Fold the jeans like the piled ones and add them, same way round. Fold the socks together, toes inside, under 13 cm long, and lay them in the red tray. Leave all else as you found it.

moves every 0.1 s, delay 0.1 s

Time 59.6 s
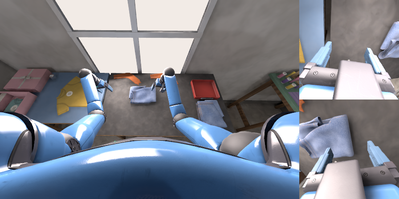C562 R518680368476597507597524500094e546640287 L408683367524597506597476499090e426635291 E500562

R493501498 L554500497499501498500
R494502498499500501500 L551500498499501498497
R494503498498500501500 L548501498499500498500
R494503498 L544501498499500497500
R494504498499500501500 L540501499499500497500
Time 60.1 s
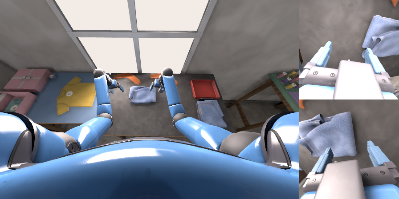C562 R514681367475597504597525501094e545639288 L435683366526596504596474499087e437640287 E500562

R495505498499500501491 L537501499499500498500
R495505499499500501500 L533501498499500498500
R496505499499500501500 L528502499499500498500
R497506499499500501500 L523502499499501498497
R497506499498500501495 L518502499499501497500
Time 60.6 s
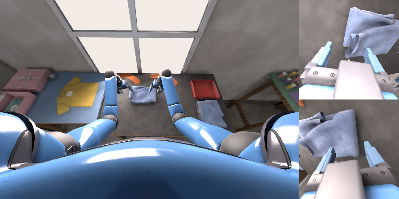C562 R512684366473596502596527500079e545639288 L454684365530595502595470500087e443641286 E500562

R498506499 L513502500
R499507499 L508503500499500498500
R500510499 L504506499
R500512499 L501510499
R500514500 L500515500
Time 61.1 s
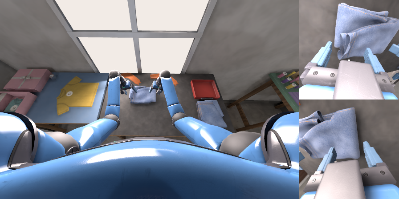C562 R511688366472596501596528500074e545639288 L461686365534594500594466500087e445641286 E500562

R500515500 L500519500
R500514500 L500518500
R500513500 L499516500
R500511500 L499512500
R500508500 L500509500
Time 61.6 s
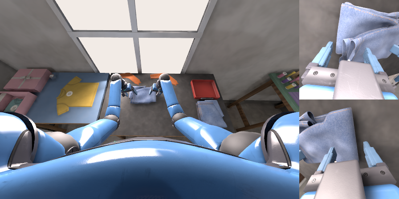C562 R511696366472596501596528500074e545639288 L461695365534594500594466500084e445641285 E500562

R500506500 L500506500
R500505500 L500504499
L500503499
hold
hold
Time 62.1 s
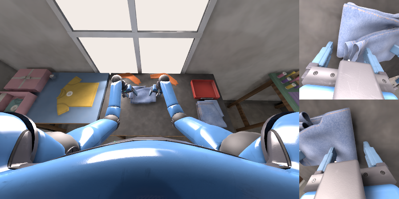C562 R511699367472596501596528500074e544639288 L461698366533594500594467499084e445641286 E500562

R499503500499499500495 L501503500500500500495
R498504500499499499490 L502504500500500501490
R497504500500500498500 L503505500500500502500
R496504500500500499484 L504505500500500501484
R496503500500500501500 L505504500500500499500
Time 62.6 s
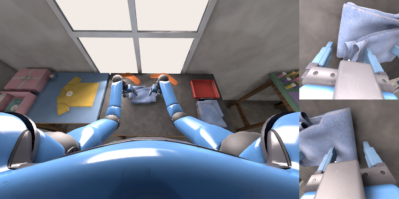C562 R510700367475597500597525500066e544639289 L461699366531595500595469499077e445641286 E500562

R496502500500500502495 L504502500500500498494
R495502500500500503500 L505502500500500496500
R496501500500500504494 L504501500500500496490
R496502500500500504500 L505502500500500496490
R497501501500500504492 L504501500500500496497
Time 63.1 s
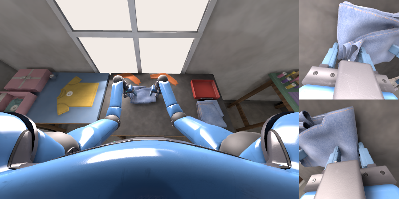C562 R508700366472596500596528500049e544639289 L463699365533594500594467499054e445641286 E500562

R496502501500500505490 L504502500500500496500
R496501501500500504495 L505502500500500496490
R496501500500500505500 L506502500500500495490
R496501501500500506493 L506503500500500494490
R497502501500500506500 L505502501500500494500
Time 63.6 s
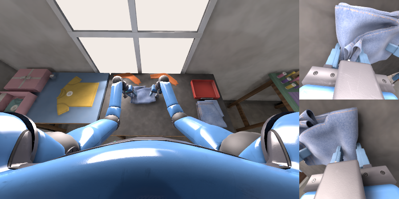C562 R507700366465594500594535500037e545639289 L465699365539592500592461499045e445641286 E500562

R496501501500500506495 L506502501500500494490
R496501500500500507500 L506503501500500493500
R497501501500500508500 L505503501500500492493
L504502501
hold
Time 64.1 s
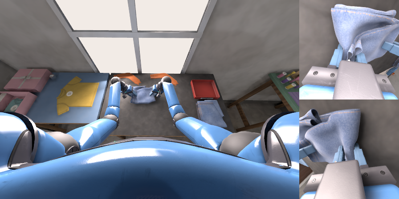C562 R505700367454589500589546500028e546639288 L466699366549587500587451500034e443641286 E500562

hold
L501502501500500499500
hold
L501502501500500499503
hold
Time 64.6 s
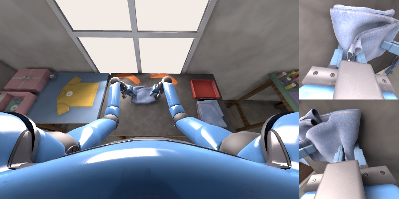C562 R505700367454589500589546499028e547639288 L466699366551586500586449500033e443641287 E500562

hold
R498502500500500501490 L501502500500500500490
R498502500500500501490 L501502500500500500490
R498502500500499501490 L500503501500500500490
L500503501500500500490
R499502501500500500490 L500502501500500500490
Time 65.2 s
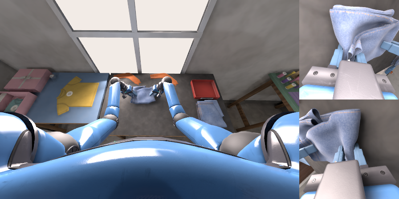C562 R505700366453588500588547500024e546640288 L466699365551586500586449500027e443641286 E500562

R500503500500500500490 L500501500500500500490
R500503500500500500490 L501501500500500500490
R500502500500500499490 L500501500500500500490
R500502500 L500502500500500500490
L500503500500500500490
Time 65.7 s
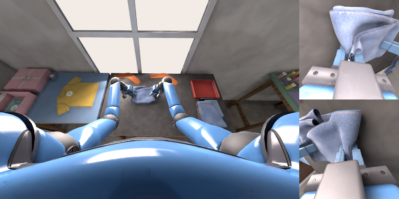C562 R505700367452588501588548500020e547640288 L467699366551586500586449499023e443641286 E500562

R501503500499500500492 L500502500500500500490
R501503500499500500492 L500502500499500500490
R501504500499500499492 L500502500499500500490
L500503500500500501490
L500503500500500501490
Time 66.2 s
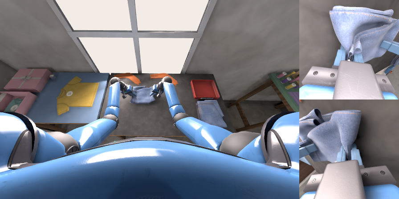C562 R505699367452588500588548500015e547639289 L467699366552586500586448499021e443641286 E500562

L500503500499500500490
hold
hold
L500503500500500501500
hold
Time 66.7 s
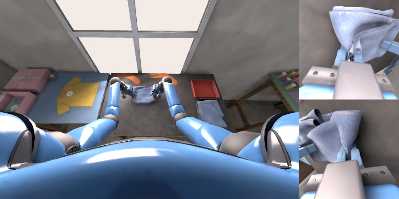C562 R505699367452588500588548500015e547639289 L467699366551586500586449499021e443641287 E500562

hold
R501499500 L500499500
R501495500 L500495500
R501493500 L500492500
R501490500 L499490500
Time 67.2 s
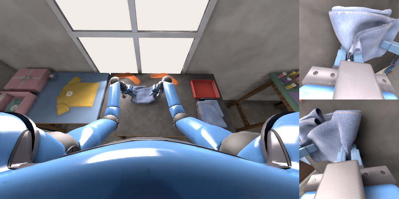C562 R505698366452588500588548500015e547639288 L467697365551586500586449499020e443641285 E500562

R501489499 L499489500
R501489499 L499489500
R501490500 L499489500
R501491500 L500490500
R501494500 L500494500
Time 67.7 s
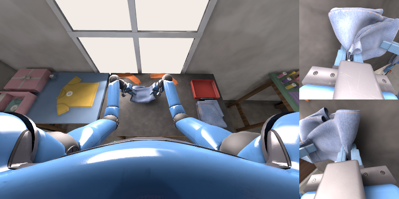C562 R505693366453588500588547500015e547640287 L467692365551586500586449499020e443641285 E500562

R501497500 L499497500
hold
hold
hold
R501496500e500496500 L499495500e500496500
R501488500e500489500 L499488500e500489500
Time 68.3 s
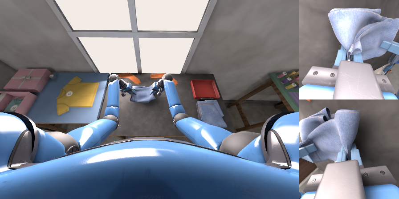C562 R505692366453588500588547500015e547640287 L467691365551586500586449499020e443641285 E500562

R501480500e500482500 L499480500e500482500
R501475500e500480500 L499475499e500479500
R501474500e500479500 L499474499e500479500
R501476500e500480500 L499476500e500479500
R501480500e500480500 L499480501e500480501
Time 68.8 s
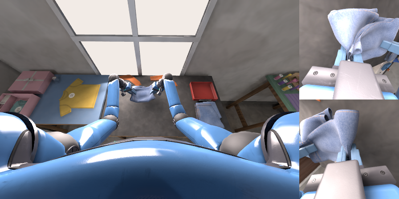C562 R505690366453588500588547500015e547640287 L467690365551586500586449499020e443641285 E500562

R501486500e500480499 L499486501e500480500
hold
hold
hold
L499498500
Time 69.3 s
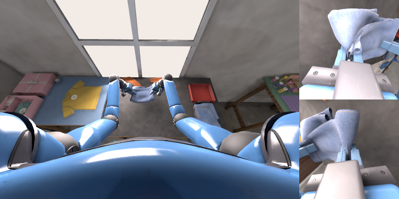C562 R505692366453588500588547500015e547640287 L467692365551586500586449499020e443641285 E500562

hold
B500500499
B501498494
B502495485
B503491474
B505488464
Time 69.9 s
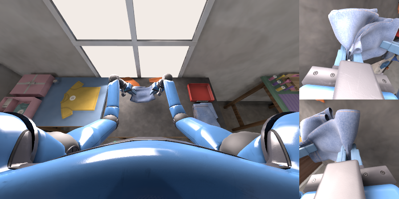C562 R505692366453588500588547500015e548640288 L467691365551586500586449499020e444641285 E500562

B506485454
B506482446
B507480439
B508478433
B508476429
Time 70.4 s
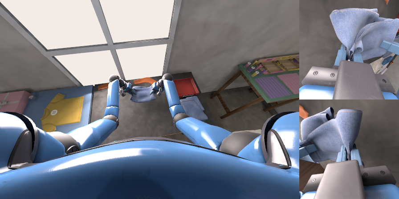C562 R505692366453588500588547500014e547640287 L467691365551586500586449500019e444641285 E500562

B508475424
B509475422
B509474422
B509474423
B508475425
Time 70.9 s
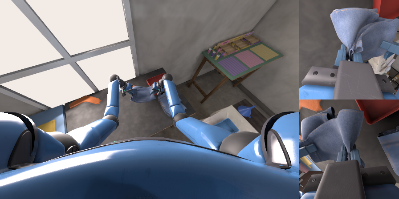C562 R505692366453588500588547500013e547640287 L467691365551586500586449500019e443641285 E500562

B508477429
B507478435
B507480441
B506483448
B506486456
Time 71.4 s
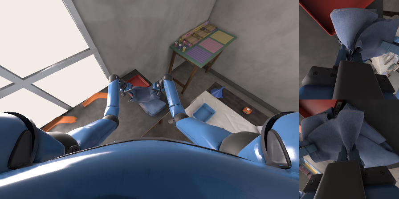C562 R505692366452588500588548500013e546640287 L467691365551586500586449500019e443641285 E500562

B504489466
B503493476
B502496486
hold
hold
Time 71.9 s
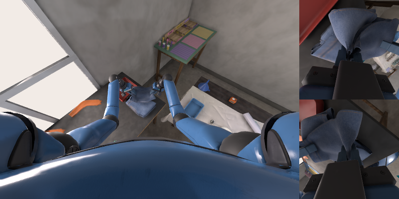C562 R504692366452588500588548500013e546640287 L467691365551586500586449500019e443641285 E500562

hold
hold
hold
R501500500500500500500 L501499500500500500500
hold
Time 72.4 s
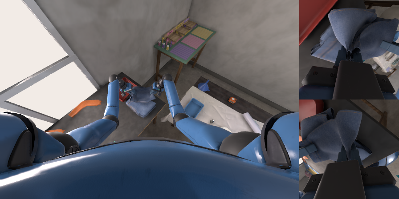C562 R505692366453588500588547500013e547640287 L467691365551586500586449500019e443641285 E500562

hold
hold
R500498499500501500500 L499499499
R499499494500504500500 L499499499500504500500
R498500489500507500500 L498499498500508500500
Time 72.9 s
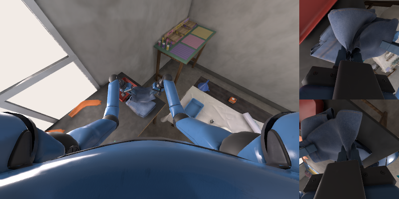C562 R505692366452588500588548500013e547640287 L467691365551586500586449500019e443641285 E500562

R497500487500509500500 L498499499500509500500
R496499487500509500500 L497500498500509500500
R496499487500509500500 L497499498501509500500
R497500487500509500500 L498499499501509500490
R497500487500509500500 L498500499500509500500
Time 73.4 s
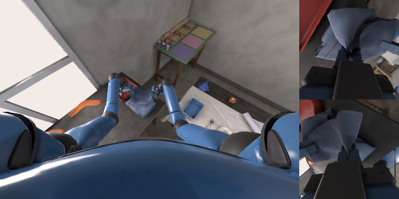C562 R503692359453588507587547486013e547644277 L466691364551586492585449487019e443639289 E500562

R496500487500509500500 L498500499500509501500
R496500487500509500500 L499500499500509501500
R496500487500509500500 L499499498500510500500
R496501486500510500500 L499499498501510500500
R495501486500510500500 L499500498501510500500
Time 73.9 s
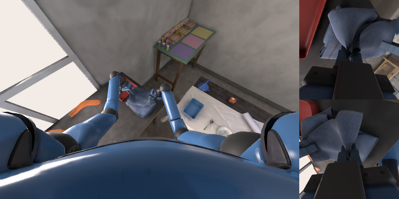C562 R501692352455588515583547471013e548648267 L465692364548586483581449472018e443636294 E500562

R494500485500511500500 L499500498500511500500
R494500484500512500500 L499500498500512500500
R493502484500511500500 L500501498500512500500
R493503485500511500500 L500502498500511500500
R494503487500510500500 L499503498501510500500
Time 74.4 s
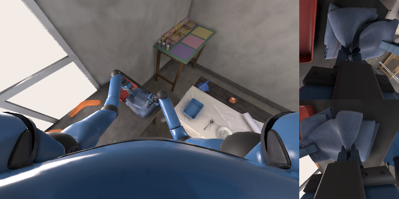C562 R497693344460588524576547455013e550650256 L465692363544586473574449456018e444633299 E500562

R495503489500508500500 L500503498501509500500
R496503491500506500500 L500502498500507500500
R497503494500504500500 L500503499500504500500
R499504497 L500504499
R500504499 L500504500
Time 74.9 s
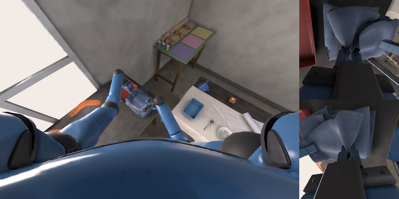C562 R495695339464588530569547445013e551650250 L465694362540586468567449446017e444630302 E500562

R500504499 L500504500500501500500
R500505499 L500504500
R500505500 L500505500
R501505500 L500506500
R501506500 L500506500
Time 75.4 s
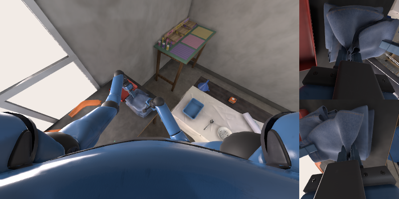C562 R494698339464588530569547444013e552650250 L465697362539586467567449446017e444630303 E500562

R500507499 L500507499
R500507499 L500507499
R500508500 L500508500
R500509500 L500509500
R501509500 L501509499
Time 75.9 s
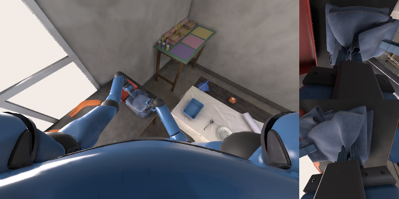C562 R494702339464588530569547445013e552650250 L465701362540586467566449446018e444628305 E500562

R501508500499501500500 L501508499
R500507500
hold
hold
hold
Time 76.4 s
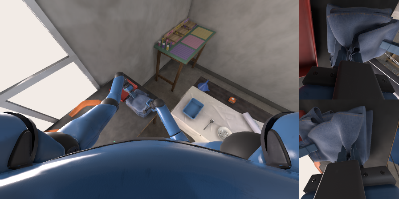C562 R494703340463587531568548445013e552650251 L465702363540586468566449445018e444627307 E500562

hold
R502503499496500496510 L499503500503500504510
R503499497493500492516 L498500502505500507516
R504500497492500491500 L497499503505500507500
R505500497493500492517 L496499504505500506524
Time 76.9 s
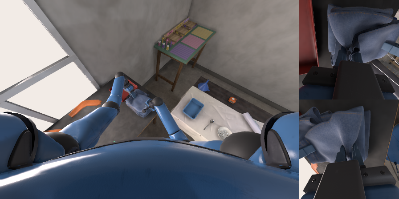C562 R495702338469592526571540442026e551650252 L464701363535589471569455443018e445630302 E500562

R504499497494500493500 L495500503505500506500
R503499497495500494508 L496500503505500507515
R503499497496500495500 L497500502505500506500
R504499497496500495508 L497500502504500505508
R504500497497500496500 L496500503503500504500
